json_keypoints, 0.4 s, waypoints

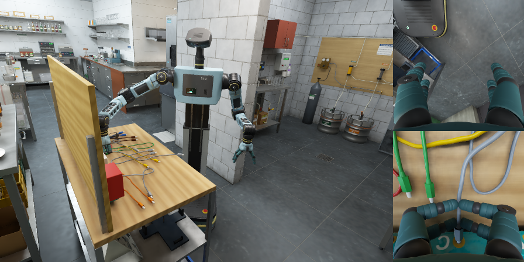R 420 -518 881, 0 -1 -100, 76 65 0, 0, tips 19 -8 109, 19 7 108, -19 9 109, -19 -9 109. L 272 339 835, 0 0 -100, 0 100 0, 112, tips 19 66 131, 19 -66 131, -19 -66 131, -19 66 131. Base. Camera 1507 61 1540, -92 -3 -39, -6 100 5
{"right": {"points": [419.9, -517.3, 1001.3, 412.6, -524.7, 881.4, 427.8, -511.7, 881.3], "thumb": [18.6, -7.7, 108.6], "index": [18.6, 7.5, 107.7], "middle": [-18.6, 9.3, 109.0], "ring": [-18.6, -8.9, 108.8]}, "left": {"points": [271.9, 338.6, 954.5, 271.6, 404.8, 834.7, 271.6, 273.1, 834.3], "thumb": [18.6, 66.0, 131.1], "index": [18.6, -66.1, 131.1], "middle": [-18.6, -66.1, 131.1], "ring": [-18.6, 66.0, 131.1]}, "base": [0.0, 0.0, 0.000]}

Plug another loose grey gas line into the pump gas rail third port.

{"right": {"points": [428.8, -527.1, 1003.6, 420.8, -533.8, 883.6, 436.1, -520.8, 883.5], "thumb": [18.6, 7.0, 94.9], "index": [18.6, -12.3, 87.6], "middle": [-18.6, -12.5, 86.7], "ring": [-18.6, 12.7, 86.5]}, "left": {"points": [271.0, 338.0, 954.8, 271.7, 404.6, 835.2, 270.9, 272.9, 834.4], "thumb": [18.6, 66.1, 131.0], "ring": [-18.6, 66.1, 131.0]}, "base": [0.7, 0.1, 0.000]}
